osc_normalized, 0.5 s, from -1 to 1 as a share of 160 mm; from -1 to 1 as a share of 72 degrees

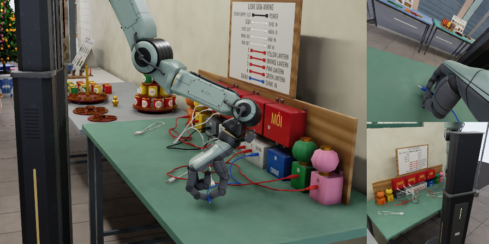R 402 -330 24, 7 -16 -98, -100 -4 -7, 0, tips 22 42 128, 25 66 131, 8 53 85, -13 49 76. Base. Camera 313 -1598 546, 1 97 -23, 100 -1 2

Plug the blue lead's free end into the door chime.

[0.298, 0.084, 0.079, 0.002, -0.053, 0.283, 0.99, 0.006, 0.022, -0.009, 0.006, -0.019, -0.010, 0.000, 0.000, -0.026, 0.000, 0.001, -0.022, 0.000, 0.000, 0.000]
